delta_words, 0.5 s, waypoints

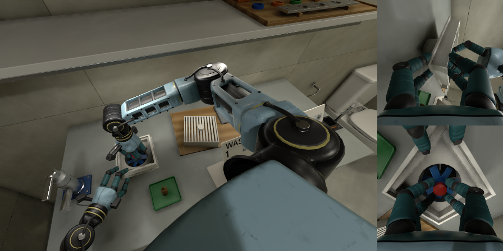R -220 569 299, -1 100 0, -92 0 40, 16, tips 18 -16 131, 19 16 131, -19 17 131, -19 -17 131. L -253 576 216, 16 34 93, 5 -94 34, 27, tips 19 22 130, 19 -21 130, -19 -21 130, -19 22 131. Base. Head -46 52. Camera 645, 0 79 62, 100 0 0

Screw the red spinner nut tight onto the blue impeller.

R near 1 tipaway 0 close 9t500505500i500496500m500495500r500505500 L right 0 tipnear 1 close 15t500471488i499546467m499546467r499456471 B500500500
